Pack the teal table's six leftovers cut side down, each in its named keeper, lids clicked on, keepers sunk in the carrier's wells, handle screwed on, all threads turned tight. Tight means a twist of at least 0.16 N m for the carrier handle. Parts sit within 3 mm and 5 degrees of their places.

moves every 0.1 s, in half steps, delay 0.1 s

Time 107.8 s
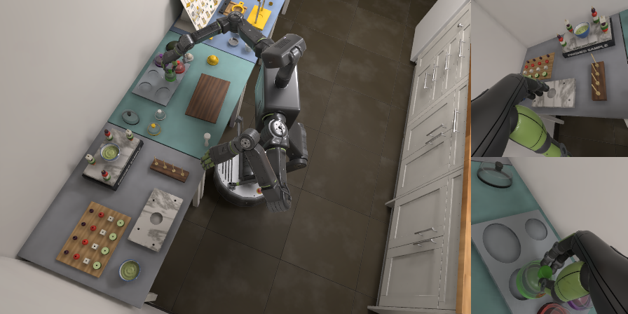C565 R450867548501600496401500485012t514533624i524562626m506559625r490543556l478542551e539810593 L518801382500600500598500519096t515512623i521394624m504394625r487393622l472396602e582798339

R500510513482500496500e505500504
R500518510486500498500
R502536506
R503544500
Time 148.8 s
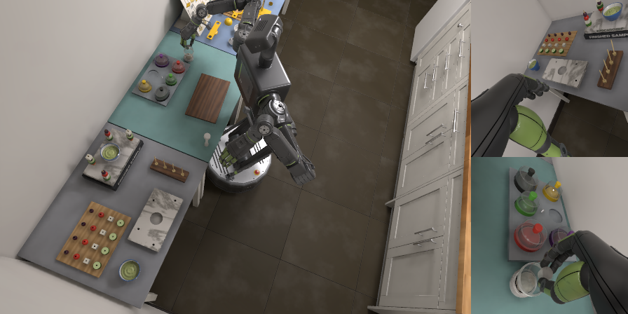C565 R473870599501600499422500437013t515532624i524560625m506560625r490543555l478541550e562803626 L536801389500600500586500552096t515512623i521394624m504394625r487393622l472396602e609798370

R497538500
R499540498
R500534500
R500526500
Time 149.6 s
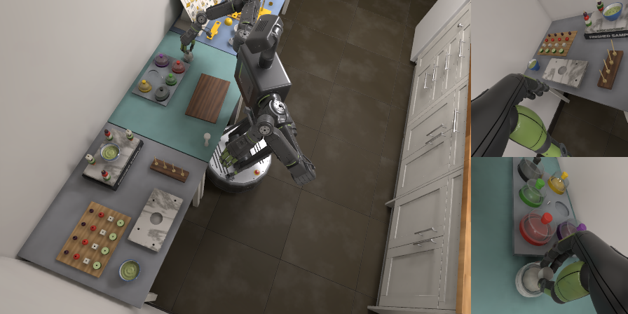C565 R472880599499600500422499437013t515532624i524560625m506560624r490543555l478541550e559804627 L536801388500600500586500552096t515512623i521394624m504394625r487393622l472396602e609798370

hold
hold
R498498501e509506498
R496468498
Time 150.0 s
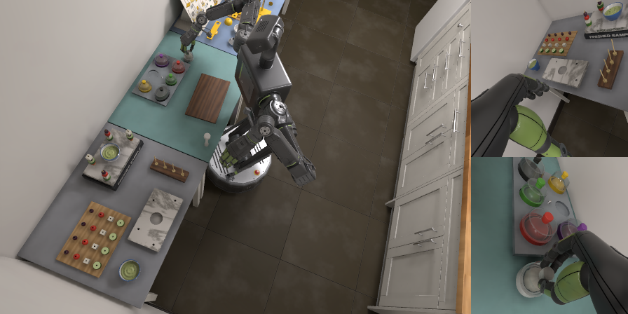C565 R473880599499600500422499437013t514531624i524559624m505560624r490543555l478541550e559805627 L536801388500600500586500552096t515512623i521394624m504394625r487393622l472396602e609797370

R486430491
R476404478
R458406461500498500500
R440426447502498499500e439492509
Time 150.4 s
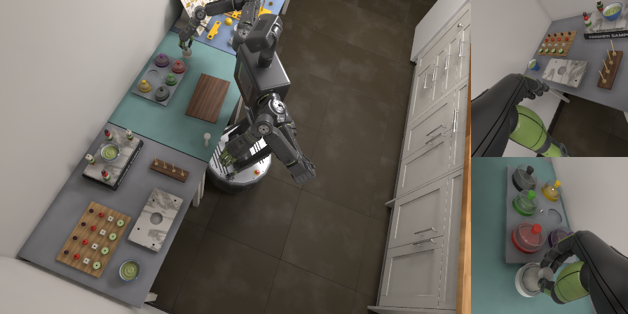C565 R469866596499600500422499437013t515532624i524560625m505560625r490543555l478541550e557801627 L536801389500600500586500552096t515512623i521394624m504394625r487393622l472396602e610797370

R424456440e414500505
R415480434
R411496432
R413506431
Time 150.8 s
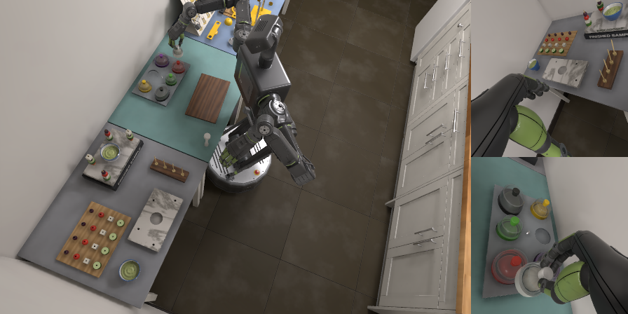C565 R452857583500600500422500437013t515532624i524560625m505560625r490543555l478541550e536801627 L535801389500600500586500552096t515512623i521394624m504394625r487393622l472396602e609798370

R414508432
R414508430
R417514433
R419522436
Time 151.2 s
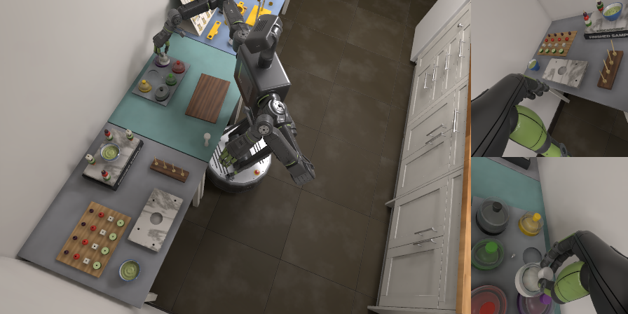C565 R434859567500600500422500437013t515532624i524560625m505560625r490543555l478541550e513801620 L535801389500600500586500552096t515512623i521394624m504394625r487393622l472396602e609798370

R437528450
R460532467
R482520486501500502500
hold
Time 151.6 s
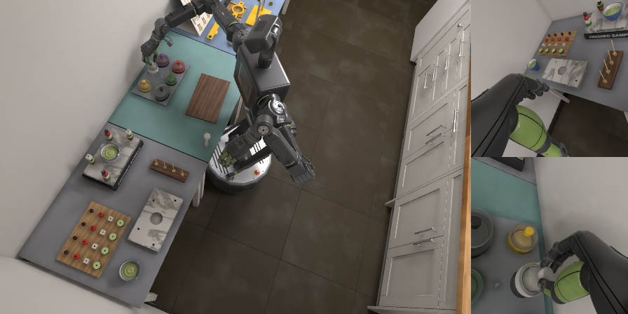C565 R421866558500600500422500437013t515532624i524560625m505560625r490543555l478541550e502803614 L535801389500600500586500552096t515512623i521394624m504394625r487393622l472396602e609798370

hold
hold
hold
Rt502519493m500490495
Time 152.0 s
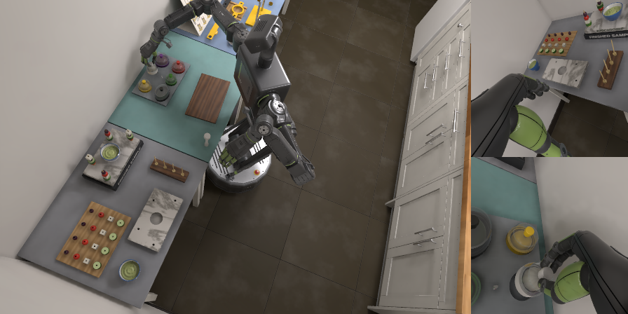C565 R421866558500600501422500437013t515532624i524560625m505560625r490543555l478541550e502803614 L535801389500600500586500552096t515512623i521394624m504394625r487393622l472396602e609798370

hold
R502498499
hold
hold
hold
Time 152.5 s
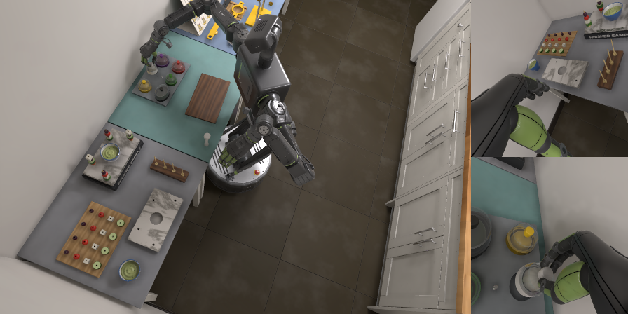C565 R421866557500600500422500437013t515532624i524560625m506560625r490543555l478541550e502803614 L535801389500600500586500552096t515512623i521394624m504394625r487393622l472396602e609798370

R500508507
R501522512498500501500
R502538509
R501546504498500501500
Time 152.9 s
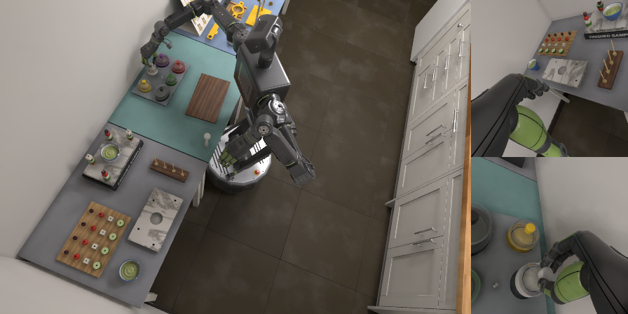C565 R421871559499600500422499437013t515532624i524560625m506560625r490543555l478541550e502804614 L535801389500600500586500552096t515512623i521394624m504394625r487393622l472396602e609798370

R501538502e491502494
R503524500
R500510500t500519494
R502506499
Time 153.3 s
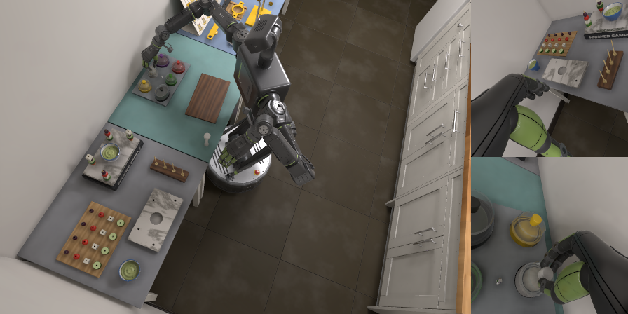C565 R421877559499600499423499437013t515532624i524560625m506560624r490543555l478541550e501805613 L535801389500600500586500552096t515512623i521394624m504394625r487393622l472396602e609798370

hold
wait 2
R500498500t500510497i499495498m500495498
R502496499500498500500t500500499i500499500m500499500
Rt500498500i500502500m500502500
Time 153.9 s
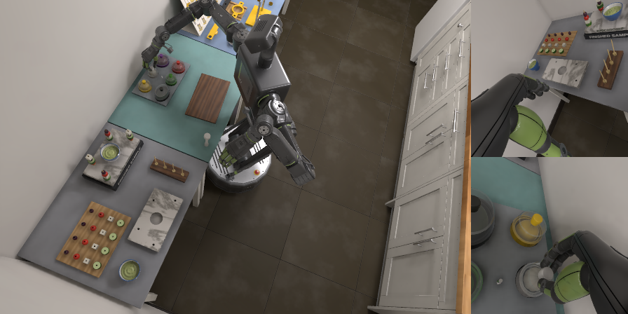C565 R421877559499600499423499437014t515531624i524560625m506560624r490543555l478541550e500805613 L535801389500600500586500552096t515512623i521394624m504394625r487393622l472396602e609798370

Rt500496500i500504500m500504500
Rt500491500i500512500m500512500r500499502l500499501
R500494500t500488500i500515500m500515500r500498506l500499503
R503478498t500491500i500511500m500511500r500499505l501498506
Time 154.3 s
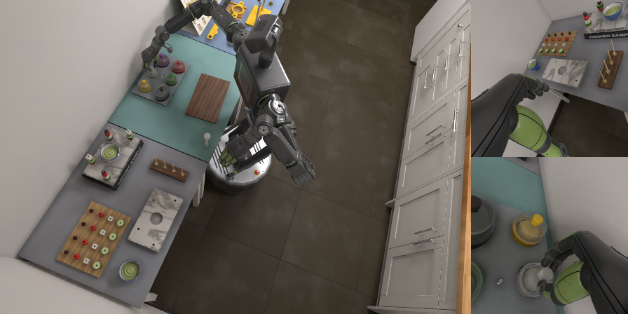C565 R421877559499600499423499436028t515524624i524568625m506568625r490542556l478541551e500805613 L535801389500600500586500552096t515512623i521394624m504394625r487393622l472396602e609798370

R508464491t500496500r500499503l500500504
R524464469500494500500r500499505l501500502
R543470445500488500500r500499505l500500502
R557478427500484500500
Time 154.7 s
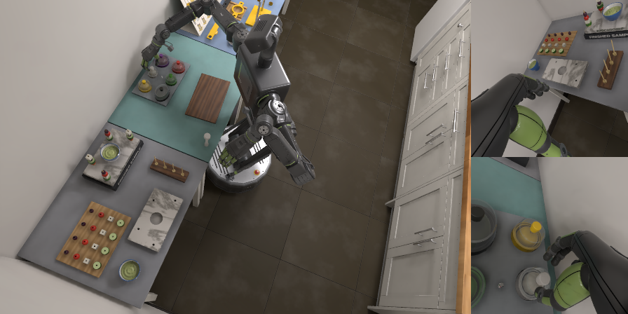C565 R425871554499600499425499434042t515518624i524576625m506576625r490540563l478540556e502803614 L535801389500600500586500552096t515512623i521394624m504394625r487393622l472396602e609798370

R564482419499484498500
R566486415499482498500l500500502
R566490415500482497500
R566490415502484499500e475496484
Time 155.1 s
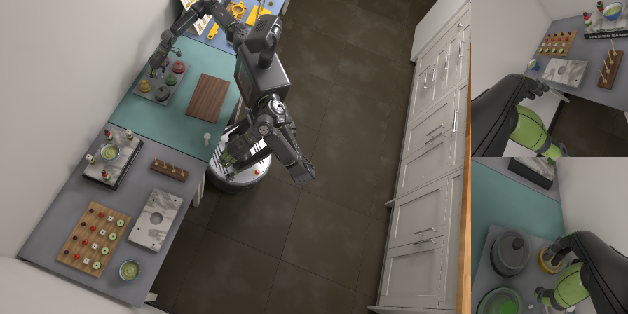C565 R438868537499600499434499425042t515518624i524576625m506576625r490540566l478540558e500803613 L535801389500600500586500552096t515512623i521394624m504394625r487393622l472396602e609798370

R566490415500484500500l501500501
R564490416499482498500
R567492417499482498500
R567490417500482500500
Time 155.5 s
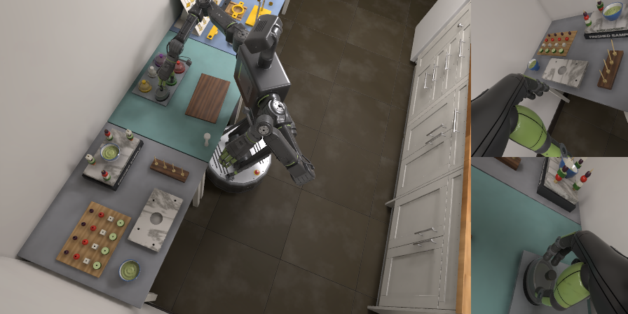C565 R452866518500600500444500417042t515518624i524576625m506576625r490540566l479540559e493804607 L535801389500600500586500552096t515512623i521394624m504394625r487393622l472396602e609798370

R566490418500484500500e455500457
R566490418499484498500
R564490419499482498500
R564490419500482500500
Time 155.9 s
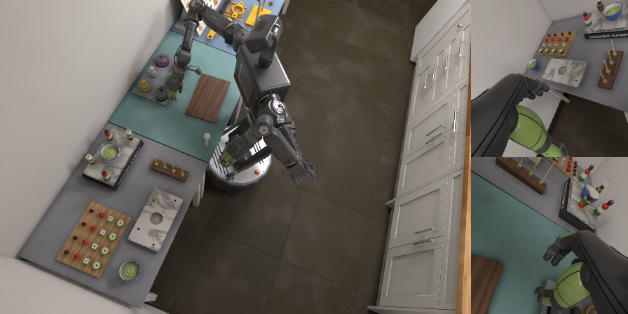C565 R466864500500600500454500411042t515518624i524576625m506576625r490540566l479540559e483804596 L535801389500600500586500552096t515512623i521394624m504394625r487393622l472396602e609798370

R566490418500484500500
R566490418500484500500e451500412
R566490418500482500500
R564490419500482500500
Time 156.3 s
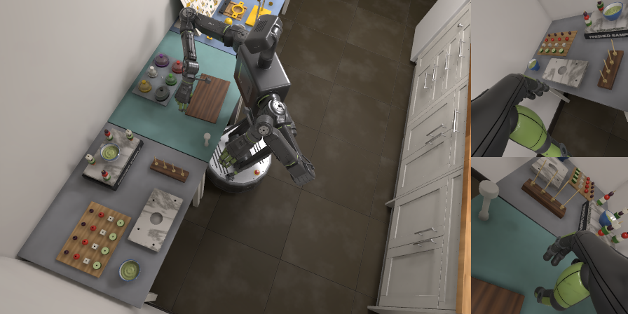C565 R480863482500600500466500406042t515518624i524576625m506576625r490540566l479540559e473805578 L535801388500600500586500552096t515512623i521394624m504394625r487393622l472396602e609798370

R564490419499484498500
R564492419500484500500
R564490419500482500500
R564492419500482500500e490496394
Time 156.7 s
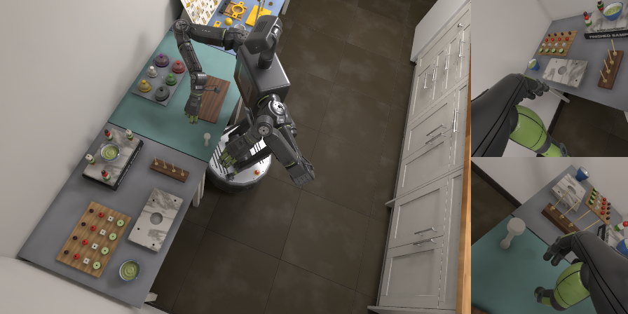C565 R494861463500600500478500402042t515518624i524576625m506576625r490540566l479540559e467807555 L535801388500600500586500552096t515512623i521394624m504394625r487393622l472396602e609798370

R562496423500484500500
R552502436498488501500
R537506457497492500500
R520504480
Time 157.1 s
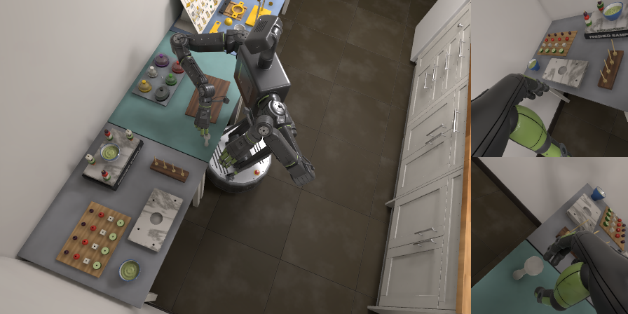C565 R506861448500600501489501401042t515518624i524576625m506576625r490540566l479540559e468808537 L535801388500600500586500552096t515512623i521394624m504394625r487393622l472396602e609798370

R506500495
hold
hold
hold
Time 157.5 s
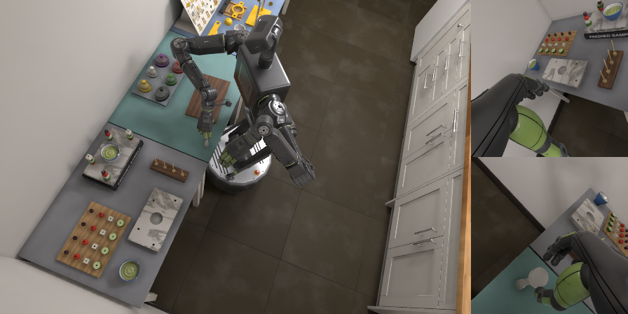C565 R508861446500600500490500401042t515518624i524576625m506576625r490540566l479540559e468808536 L535801388500600500586500551096t515512623i521394624m504394625r487393622l472396602e609797370

hold
R501500504
hold
hold
hold
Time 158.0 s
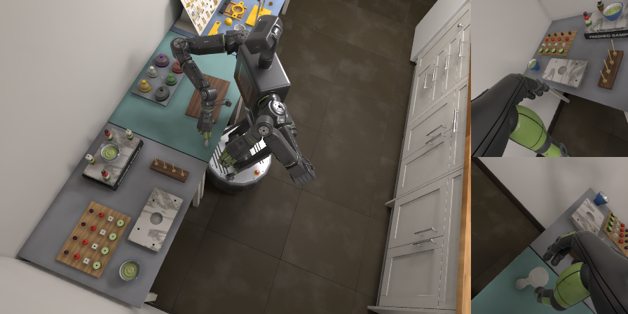C565 R508862446500600500490500401042t515518624i524576625m506576625r490540566l479540559e468808536 L535801388500600500586500552096t515512623i521394624m504394625r487393622l472396602e609798370

R497506502
R495516504501500502500
R497524502
R501530502
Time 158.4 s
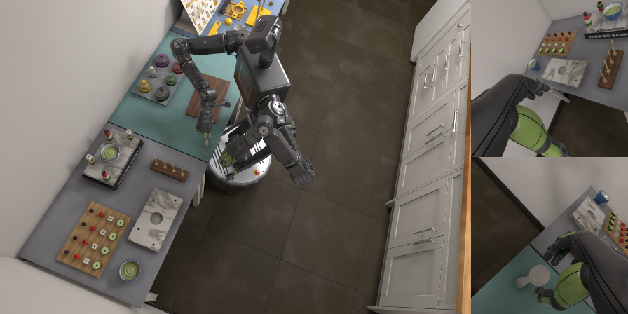C565 R507865446500600501490501401042t515518624i524576625m506576625r490540566l479540559e469810536 L535801388500600500586500552096t515512623i521394624m504394625r487393622l472396602e609798370

R502528503
R502520503
R500508503
hold
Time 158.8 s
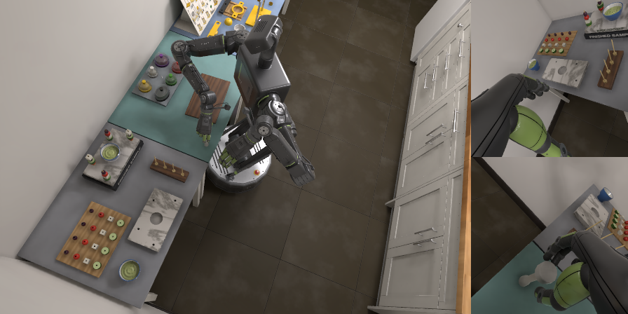C565 R507870446500600501490501401042t515518624i524576625m506576625r490540566l479540559e469814536 L535801388500600500586500552096t515512623i521394624m504394625r487393622l472396602e609798370

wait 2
R501498502t500505500i500496500m501496500
R503498500500498500500
hold
Rt500504500i500496500m500496500
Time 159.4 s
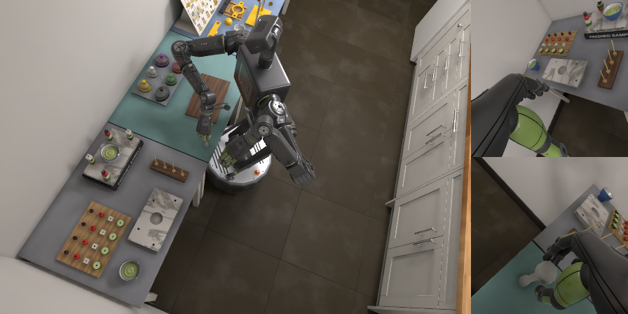C565 R507870446500600501490501400035t515522624i524572625m507572625r490540566l479540559e469814536 L535801388500600500586500552096t515512623i521394624m504394625r487393622l472396602e609798370

hold
Rt500503500i500496500m500496500
Rt500499500i500496500m500501500
Rt501507499i499498500m500498500
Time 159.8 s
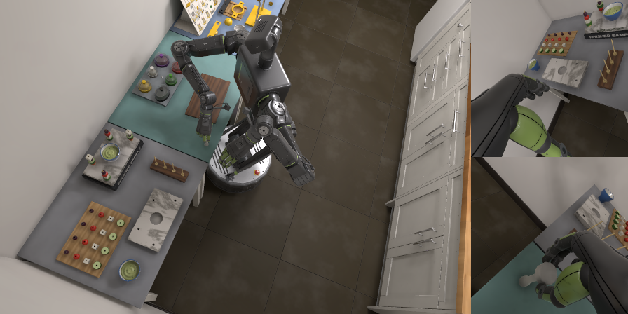C565 R507870446500600501490501400031t515523624i524569625m507570625r490540566l479540559e469814536 L535801388500600500586500552096t515512623i521394624m504394625r487393622l472396602e609798370

Rt502521494i498493498m499492497r500501498l500500498
R500494503t503531489i498488496m499486495r500500497
R498478504t502523493i499489497m499489496l501500497e497482500
R492462509t502523493i499487497m500488496r500500497e495470506
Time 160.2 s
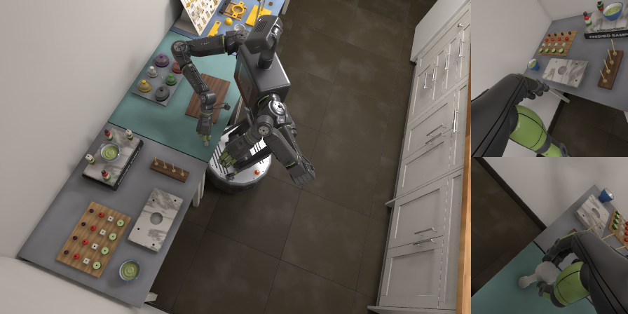C565 R507868446500600501490501400027t515527624i524569625m506569625r490540563l479540557e469812536 L535801388500600500586500552096t515512623i521394624m504394625r487393622l472396602e609798370

R470456523498496501500i498486497m500487496r500500497l501501498e491462534
R443458541497492500500t502524492i498486496l500500498
R425460554499490498500t502525492r500500497l500500498
R420464560500490500500t502526491m500487495l500500498
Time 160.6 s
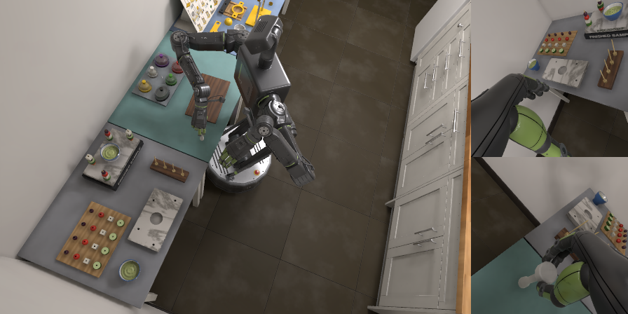C565 R496860453500600500495500400027t515526624i524569625m506568625r490540560l479540555e467804549 L535801388500600500586500552096t515512623i521394624m504394625r487393622l472396602e609798370

R416466561498490501500i498486496r500501497l500501498
R415468560500490500500t502527491l500501498
R415472560500490500500t502528490i498485496m500486495r500501498l500501498
R416476558498490501500r500501498
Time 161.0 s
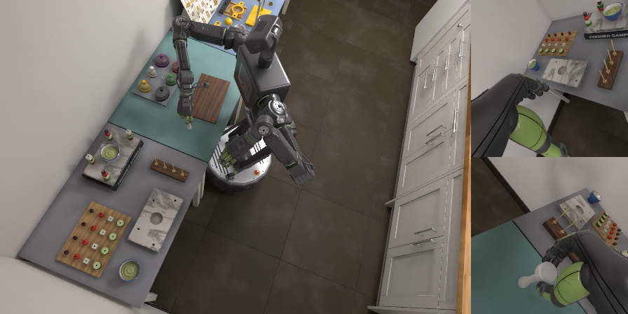C565 R478853466500600500503500400027t515526624i524568625m506568625r490541558l478541552e469800566 L535801388500600500586500552096t515512623i521394624m504394625r487393622l472396602e609798370

R430486550498492501500t503529489l500501499
R449496539500494500500t503530489i498484495m499485494r499501499
R474500522
Rt503531489r499502499
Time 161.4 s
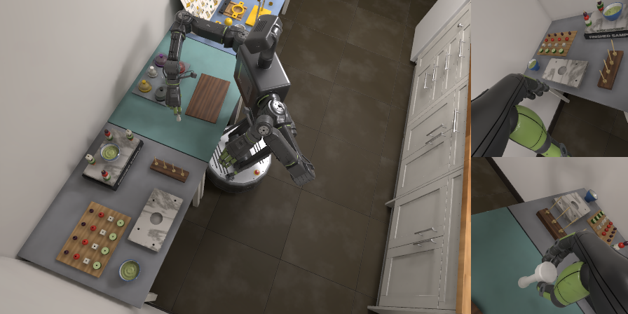C565 R466852474500600499507499400026t515527624i524568625m506568625r490542556l478542551e471801574 L535801388500600500586500552096t515512623i521394624m504394625r487393622l472396602e609798370

Rt503531488i498483495m500484494
Rt503532488
Rt503532487
hold
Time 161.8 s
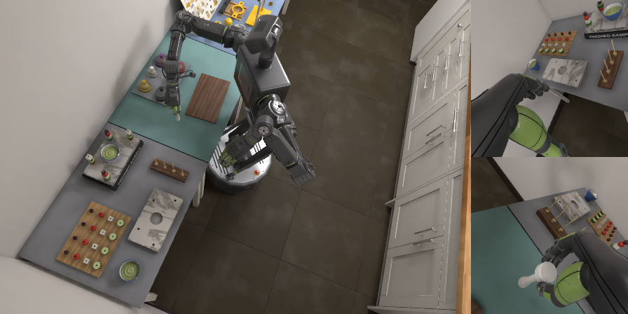C565 R466852474500600500507500400026t514527624i525568625m507569625r489543556l478542551e471801574 L535801388500600500586500552096t515512623i521394624m504394625r487393622l472396602e609798370

B500500496
B500500484
B500500467
B500500451
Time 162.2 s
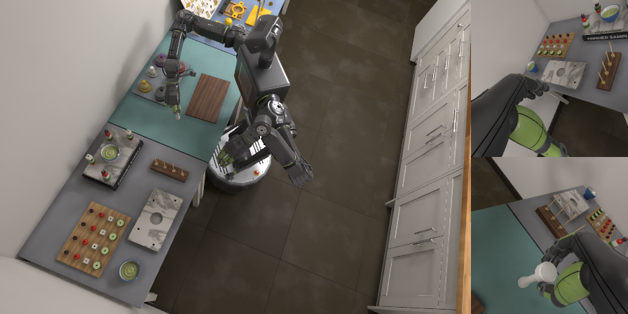C565 R465852479500600500503500400026t514527624i525568625m507569625r489543556l478542551e475801578 L530801390500600500588500547096t515512623i521394624m504394625r487393622l472396602e603798368

B499500440
B499500435
B499500434
B500500440
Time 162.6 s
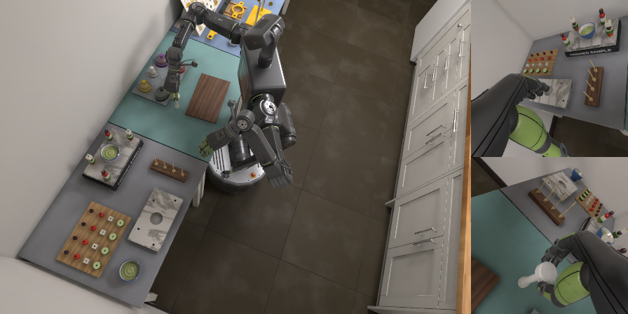C565 R463852500500600500484500401026t514527624i525568625m507569625r489543556l478542551e492801596 L510801401500600500595500530096t515512623i521394624m504394625r487393622l472396602e578798365

B500500449
B500500464
Rt505532488i497482494m499483493 B500500481
hold
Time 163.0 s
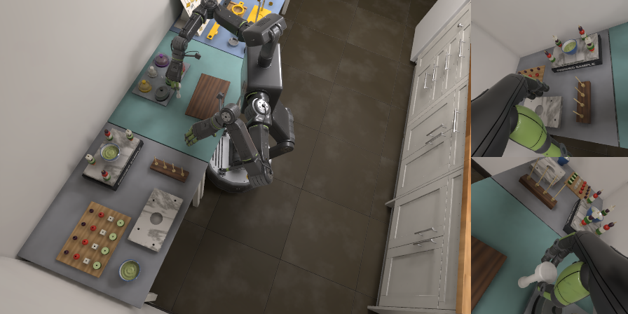C565 R464852513500600500472500404026t514527624i525568625m506569625r489543556l478542551e503801605 L499801409500600500598500519096t515512623i521394624m504394625r487393622l472396602e563798366

hold
hold
hold
hold
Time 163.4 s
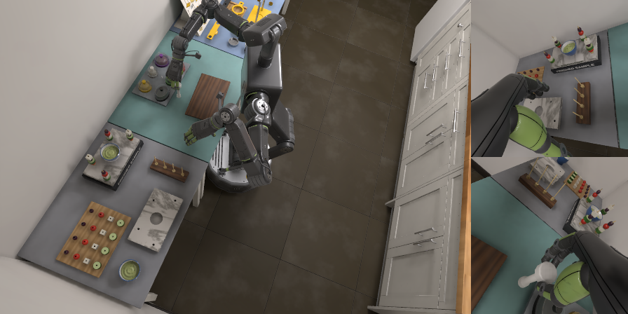C565 R464852513500600500473500404026t515527624i525568625m506568625r489543556l478542551e503801605 L500801408500600500598500519096t515512623i521394624m504394625r487393622l472396602e563798366

R488496521500498500500
R476492541500496500500
R459488561500494500500
R450486576500492500500
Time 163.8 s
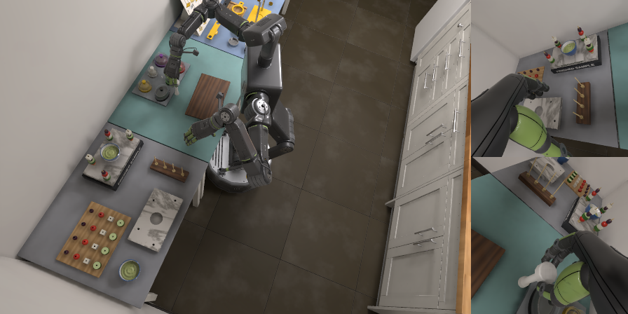C565 R459850520500600500475500403026t515527624i525568625m506568625r489543556l478542551e505802607 L500801408500600500598500519096t515512623i521394624m504394625r487393622l472396602e563798366

R444486582500490500500
R444488582500490500500
R443490581500490500500e500498500
R443492581501490502500
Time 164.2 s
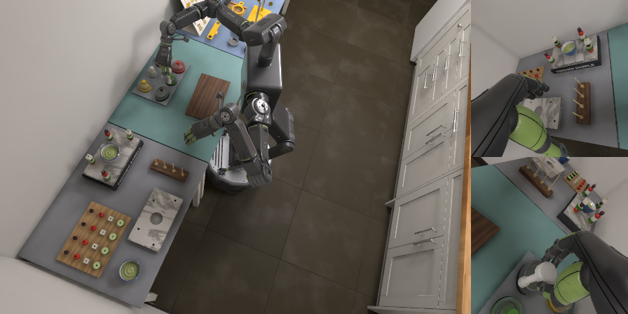C565 R446848538501600500483500402026t515527624i525568625m506568625r489543556l478542551e507803609 L500801409500600500598500519096t515512623i521394624m504394625r487393622l472396602e563798366

R446502578501490502500
R453514573501492502500
R465528554501494502500
R480532530
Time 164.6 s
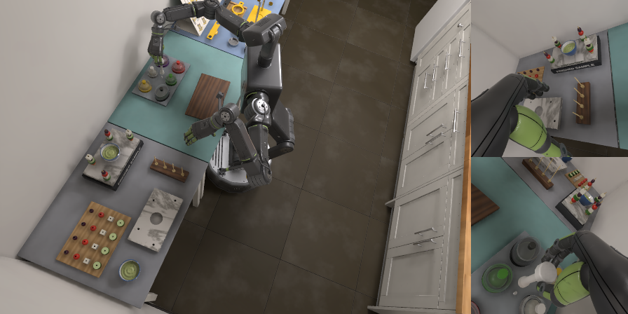C565 R436851552500600500489500401026t515527624i525568625m506568625r489543556l478542551e504805606 L500801409500600500598500519096t515512623i521394624m504394625r487393622l472396602e563798366

R494522512500498500500
R501506504
hold
hold
